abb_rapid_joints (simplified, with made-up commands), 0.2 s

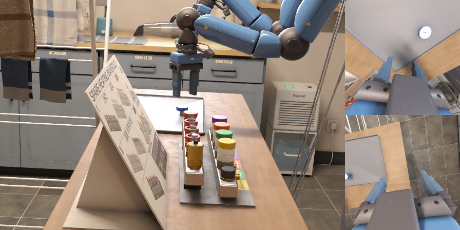R joints 17 12 119 6 -111 -13, 518 -323 1093, 34 0 -94, 0 -100 0, 94. L joints -8 20 86 -1 -106 -45, 546 154 970, -1 1 -100, -80 -60 0, 54. Torso joints 807. Base. Camera 577 1770 1338, 0 -96 -27, -100 -2 5
T_ROB_R: MoveAbsJ [16.5,12.1,118.6,6.0,-111.3,-13.3], v10, fine, tool0;
T_ROB_R: g_MoveTo 94.0;
T_ROB_L: MoveAbsJ [-7.8,19.6,86.4,-0.7,-106.5,-45.5], v10, fine, tool0;
T_ROB_L: g_MoveTo 54.2;
Set_torso [806.9];
Set_base [0.0,0.0,0.0];

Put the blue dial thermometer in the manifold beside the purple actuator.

T_ROB_R: MoveAbsJ [16.6,12.1,118.6,6.0,-111.3,-13.3], v10, fine, tool0;
T_ROB_L: MoveAbsJ [-13.1,20.5,81.5,-0.2,-102.0,-31.5], v300, fine, tool0;
Set_base [0.0,0.1,0.0];
